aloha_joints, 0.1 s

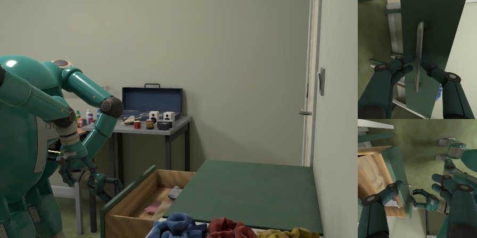R joints 90 69 -103 133 71 -49 -93, 326 -150 866, 9 23 -97, -100 1 -9, 60, tips 0 -39 145, 12 38 146, -12 38 146. L joints 83 -1 -145 103 -165 105 166, 374 65 735, 93 -1 -36, 36 0 93, 16, tips 0 17 145, 12 -17 147, -12 -16 147. Torso joints 487. Base. Camera 991 -1284 1299, -27 95 -17, 96 27 -1
[1.440, -0.017, -2.523, 1.794, -2.877, 1.831, 2.900, 0.13, 0.000, 0.017, 0.145, 0.012, -0.017, 0.147, -0.012, -0.016, 0.147, 1.567, 1.199, -1.791, 2.318, 1.247, -0.855, -1.617, 0.47, 0.000, -0.039, 0.145, 0.012, 0.038, 0.146, -0.012, 0.038, 0.146, 0.487, 0.000, 0.000, 0.000]

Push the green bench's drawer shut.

[1.440, -0.017, -2.523, 1.794, -2.877, 1.831, 2.900, 0.06, 0.000, 0.012, 0.145, 0.012, -0.012, 0.147, -0.012, -0.011, 0.147, 1.567, 1.199, -1.791, 2.318, 1.247, -0.855, -1.617, 0.47, 0.000, -0.039, 0.145, 0.012, 0.038, 0.147, -0.012, 0.039, 0.147, 0.487, 0.000, 0.000, 0.000]
